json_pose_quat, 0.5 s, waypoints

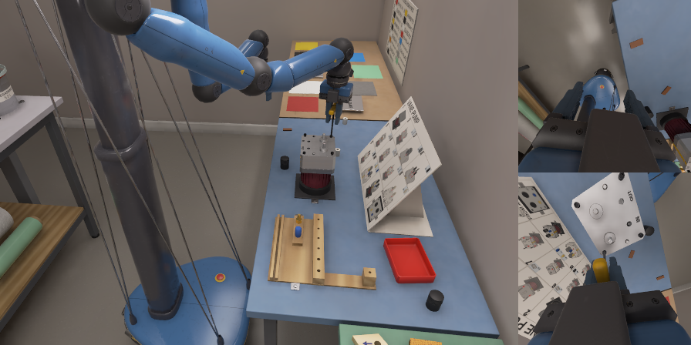R 521 205 1066, -1 -1 -100, -96 29 1, 19. L 239 516 1003, 0 0 -100, 88 -47 0, 77. Base. Camera 430 -914 1650, -12 80 -59, 99 12 -3
{"right": {"position": [0.521, 0.205, 1.066], "rotation": [0.008, 0.595, -0.803, 0.001], "gripper": 0.019}, "left": {"position": [0.239, 0.516, 1.003], "rotation": [0.001, 0.857, 0.515, -0.001], "gripper": 0.077}, "base": [0.000, 0.000, 0.000]}

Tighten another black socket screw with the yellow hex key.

{"right": {"position": [0.521, 0.205, 1.071], "rotation": [0.009, 0.660, -0.752, 0.002], "gripper": 0.000}}
